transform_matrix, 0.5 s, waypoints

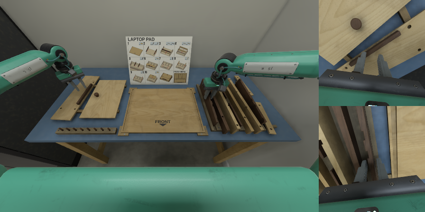R 559 -288 47, 0 0 -100, 1 100 0, 23. L 620 477 65, -1 0 -100, -65 76 0, 29. Base. Head 0 52. Camera 131 1 504, 62 0 -79, 0 -100 0
right matrix: -1.000 0.006 -0.002 0.559 0.006 1.000 -0.004 -0.288 0.002 -0.004 -1.000 0.047; gripper: 0.023
left matrix: -0.763 -0.646 -0.005 0.620 -0.646 0.763 0.000 0.477 0.004 0.004 -1.000 0.065; gripper: 0.029
base: 0.000 0.000 0.000
head: -0.001 0.901

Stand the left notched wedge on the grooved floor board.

right matrix: -1.000 0.006 -0.001 0.559 0.006 1.000 -0.003 -0.288 0.001 -0.003 -1.000 0.041; gripper: 0.000
left matrix: -0.763 -0.646 -0.005 0.620 -0.646 0.763 0.000 0.477 0.004 0.003 -1.000 0.065
